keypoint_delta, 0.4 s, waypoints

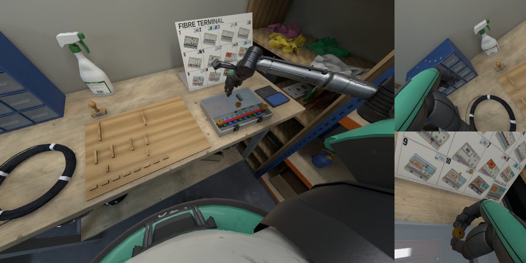R 155 401 511, -2 100 -1, 7 1 100, 18, tips 16 31 124, 24 63 126, 7 65 126, -10 41 62, -21 40 56. L -462 63 133, 1 100 0, 45 0 -89, 96, tips 15 12 123, 21 -106 124, 4 -106 125, -13 -107 122, -28 -104 102. Base. Head -18 52. Camera 1364, 1 82 57, 100 -2 0

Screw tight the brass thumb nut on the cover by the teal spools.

R501501501488501523517501478t500502499i500498500m500496499r500500496l500501498 L501500500 B500500500
